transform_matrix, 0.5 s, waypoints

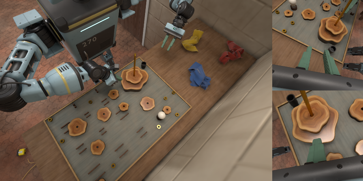R 369 -38 113, 16 55 -82, 97 -26 2, 0. L 412 285 203, 20 -68 -71, -96 -28 -1, 30. Base. Camera 706 -228 794, -29 29 -91, 64 76 4
right matrix: 0.201 0.966 0.163 0.369 0.793 -0.259 0.551 -0.038 0.575 0.018 -0.818 0.113; gripper: 0.000
left matrix: 0.190 -0.961 0.201 0.412 -0.682 -0.276 -0.677 0.285 0.706 -0.008 -0.708 0.203; gripper: 0.030
base: 0.000 0.000 0.000

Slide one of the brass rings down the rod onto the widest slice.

right matrix: 0.202 0.966 0.162 0.376 0.794 -0.258 0.551 -0.058 0.574 0.017 -0.819 0.126
left matrix: 0.190 -0.961 0.201 0.434 -0.682 -0.276 -0.677 0.272 0.706 -0.008 -0.708 0.191; gripper: 0.054
